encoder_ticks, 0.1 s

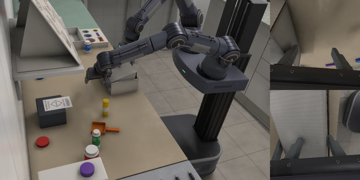R joints -41 55 -20 82 -6 46 -68, 521 35 107, 14 2 -99, -98 -17 -14, 61. L joints 2 70 0 45 18 60 -92, 688 94 61, 11 -57 -82, 98 18 1, 81. Torso joints 520. Base. Camera 850 1195 826, -26 -76 -59, -96 25 11
1578,2678,1824,2986,1983,2574,1279,61,2074,2847,2044,2559,2247,2730,1005,81,520,0,0,2048

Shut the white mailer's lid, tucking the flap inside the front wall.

1614,2714,1847,2920,2003,2666,1254,82,2078,2833,2043,2560,2246,2743,1004,81,519,0,0,2048
